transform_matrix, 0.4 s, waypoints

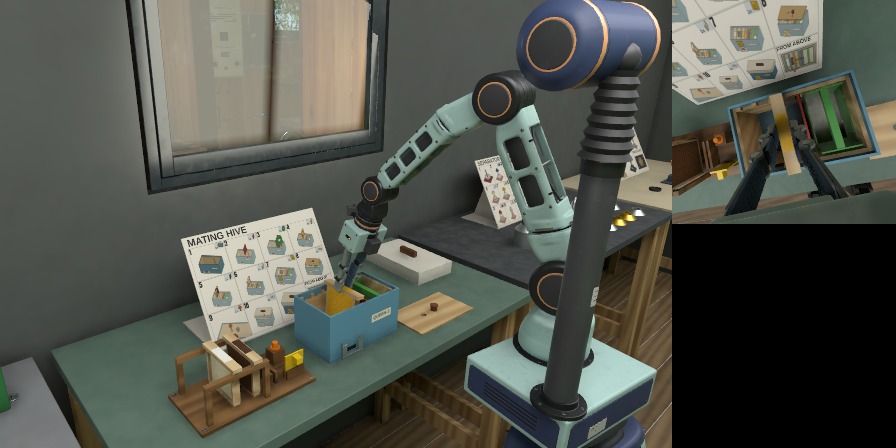R 516 173 165, 31 13 -94, 14 -99 -8, 21. Base. Camera -487 840 760, 79 -51 -34, -53 -85 1
matrix: 0.939 0.145 0.312 0.516 0.110 -0.986 0.126 0.173 0.325 -0.084 -0.942 0.165; gripper: 0.021
base: 0.000 0.000 0.000

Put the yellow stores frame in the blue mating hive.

matrix: 0.939 0.145 0.312 0.517 0.111 -0.986 0.123 0.173 0.325 -0.081 -0.942 0.158; gripper: 0.011
